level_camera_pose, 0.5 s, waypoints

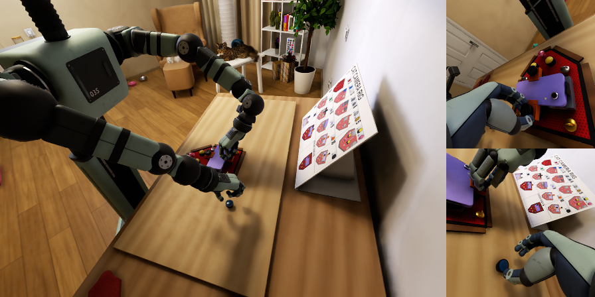R -42 525 375, 0 100 1, 93 0 36, 35, tips 13 16 105, 20 63 105, 5 63 105, -8 34 55. L -34 523 551, 1 100 0, 89 -1 46, 17, tips 13 -26 104, 20 -56 105, 5 -54 105, -8 -36 49. Base. Camera 590, -8 66 75, 99 11 0
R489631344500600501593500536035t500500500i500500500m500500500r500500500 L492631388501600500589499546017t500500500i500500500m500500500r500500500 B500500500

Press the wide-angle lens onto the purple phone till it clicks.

R490631344500600500593500537034 L491631388501600500597499523001t501488496i499507499m500505498r500499498 B501500500
